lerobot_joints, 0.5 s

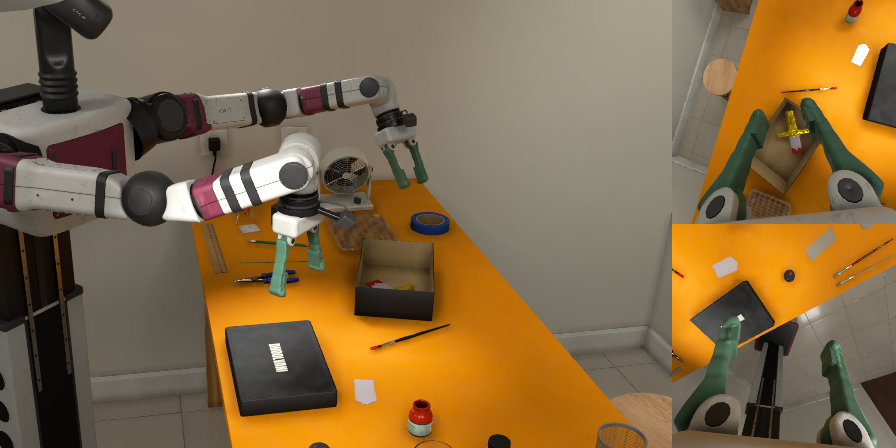R joints 87 -4 32 -164 112 -152, 534 50 1102, 0 0 -100, 0 -100 0, 100. L joints 22 81 66 94 -77 -34, 462 603 1091, 55 -17 -82, -28 -96 1, 42. Torso joints 810. Camera 1252 -1009 1761, -48 78 -40, 85 53 3
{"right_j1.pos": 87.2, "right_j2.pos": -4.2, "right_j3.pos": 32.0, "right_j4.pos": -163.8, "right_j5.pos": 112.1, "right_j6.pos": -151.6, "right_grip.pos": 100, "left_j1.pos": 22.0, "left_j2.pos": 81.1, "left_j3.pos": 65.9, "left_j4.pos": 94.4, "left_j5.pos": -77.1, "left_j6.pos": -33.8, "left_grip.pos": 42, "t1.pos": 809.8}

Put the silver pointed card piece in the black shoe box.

{"right_j1.pos": 87.2, "right_j2.pos": -4.2, "right_j3.pos": 32.0, "right_j4.pos": -163.8, "right_j5.pos": 112.1, "right_j6.pos": -151.6, "right_grip.pos": 100, "left_j1.pos": 20.2, "left_j2.pos": 65.7, "left_j3.pos": 85.1, "left_j4.pos": 74.8, "left_j5.pos": -81.1, "left_j6.pos": -11.5, "left_grip.pos": 27, "t1.pos": 809.8}
